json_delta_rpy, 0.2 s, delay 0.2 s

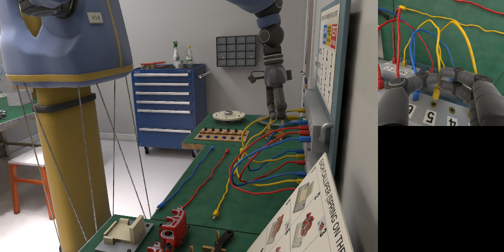R 887 -82 219, 14 -10 -98, -31 94 -14, 0, tips 0 -13 159, 15 7 160, -15 8 160. Base. Camera 1048 -1067 499, -42 86 -29, 90 43 -5

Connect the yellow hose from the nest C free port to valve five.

{"arm": {"position": {"x": 6.0, "y": 2.4, "z": 0.1}, "rotation": {"roll": 0.2, "pitch": 0.9, "yaw": -0.5}}}
